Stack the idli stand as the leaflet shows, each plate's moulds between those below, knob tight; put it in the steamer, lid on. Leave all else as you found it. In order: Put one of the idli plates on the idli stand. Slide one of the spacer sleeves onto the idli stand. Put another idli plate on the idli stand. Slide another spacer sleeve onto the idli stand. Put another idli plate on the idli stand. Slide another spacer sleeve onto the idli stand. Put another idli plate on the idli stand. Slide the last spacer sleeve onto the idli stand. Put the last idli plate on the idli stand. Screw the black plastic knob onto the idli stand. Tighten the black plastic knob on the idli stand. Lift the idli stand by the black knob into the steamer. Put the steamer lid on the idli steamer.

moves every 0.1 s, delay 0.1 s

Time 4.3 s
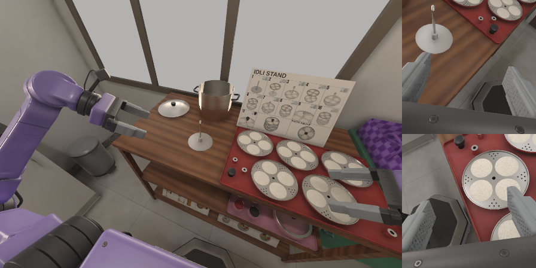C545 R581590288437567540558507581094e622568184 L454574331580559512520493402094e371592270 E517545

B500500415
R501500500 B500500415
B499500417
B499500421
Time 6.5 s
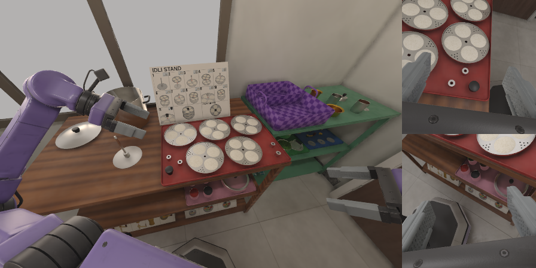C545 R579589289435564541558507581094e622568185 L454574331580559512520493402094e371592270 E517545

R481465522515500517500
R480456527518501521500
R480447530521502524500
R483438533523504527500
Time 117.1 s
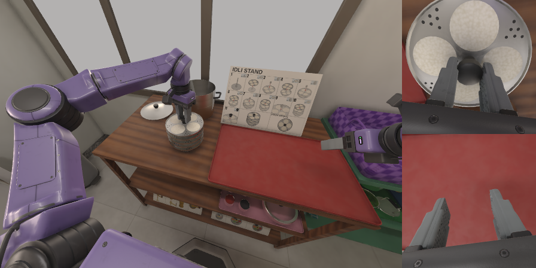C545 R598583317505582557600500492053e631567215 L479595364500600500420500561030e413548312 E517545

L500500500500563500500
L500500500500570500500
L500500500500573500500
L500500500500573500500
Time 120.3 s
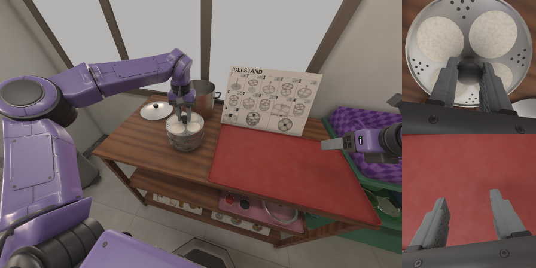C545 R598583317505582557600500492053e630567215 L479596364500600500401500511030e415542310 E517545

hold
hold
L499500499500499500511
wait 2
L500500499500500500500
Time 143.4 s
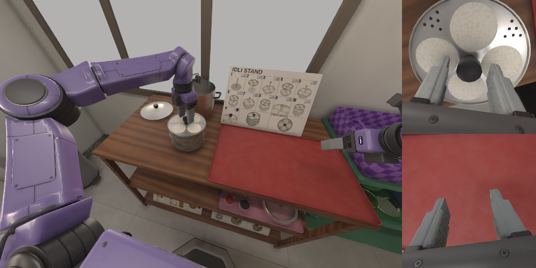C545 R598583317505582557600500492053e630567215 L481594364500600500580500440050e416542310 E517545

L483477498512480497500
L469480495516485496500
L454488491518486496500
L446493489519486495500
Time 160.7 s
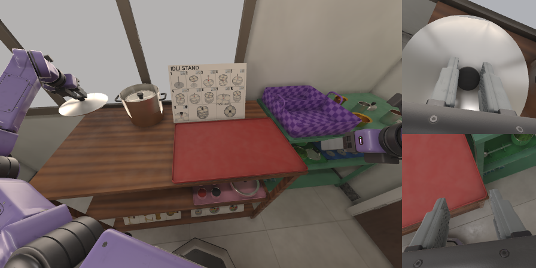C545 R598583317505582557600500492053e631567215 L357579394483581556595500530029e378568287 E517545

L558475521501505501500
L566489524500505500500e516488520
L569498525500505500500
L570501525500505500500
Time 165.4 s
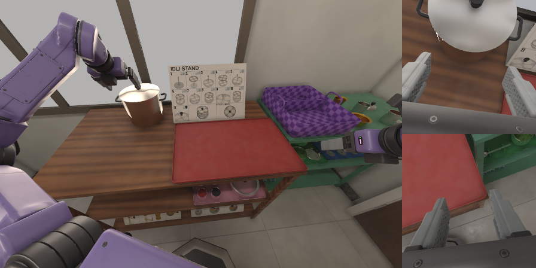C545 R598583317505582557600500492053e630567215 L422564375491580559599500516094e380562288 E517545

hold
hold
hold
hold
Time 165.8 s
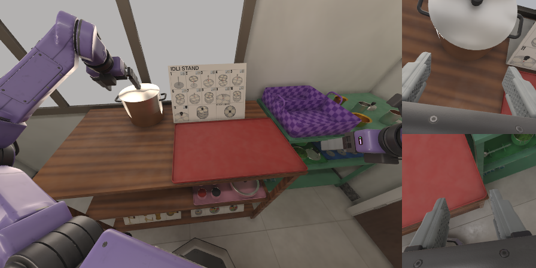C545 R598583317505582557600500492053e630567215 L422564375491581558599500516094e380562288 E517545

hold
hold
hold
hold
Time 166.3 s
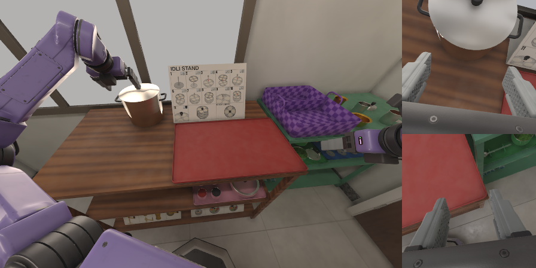C545 R598583317505582557600500492053e630567215 L422564375491581558599500516094e380562288 E517545

done
